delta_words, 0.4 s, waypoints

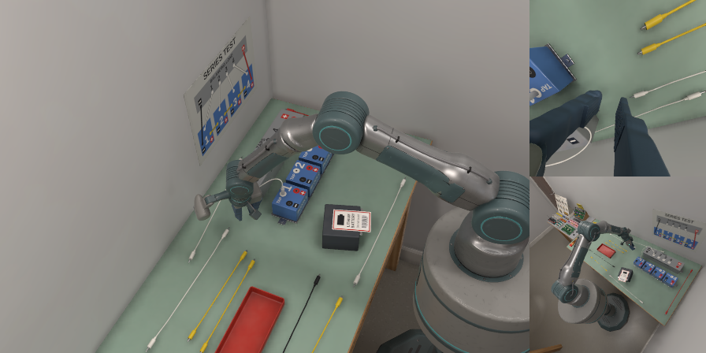R -167 1349 1042, -10 96 25, -93 0 -36, 26. Camera 1447, -5 75 66, 100 7 0

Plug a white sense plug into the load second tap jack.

R left 26 down 15 near 10 tipnear 10 cw 31 tipleft 16
